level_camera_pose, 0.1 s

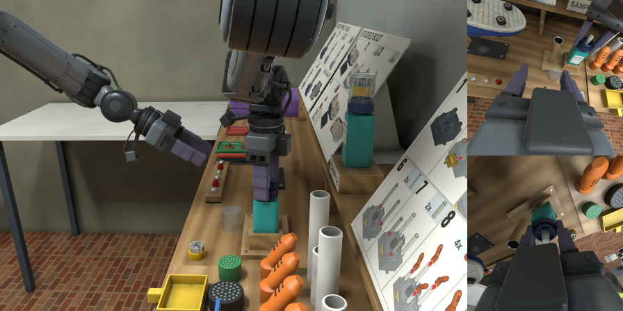R 55 344 745, 0 100 0, -40 0 -92, 45. L -81 311 873, 85 53 -6, -7 0 -100, 68. Base. Camera 477, -1 34 94, 100 3 0
R514586436500600500460500408045 L480578468585553494493500400068 B500500500

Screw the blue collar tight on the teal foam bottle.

R514586436500600500436500424033
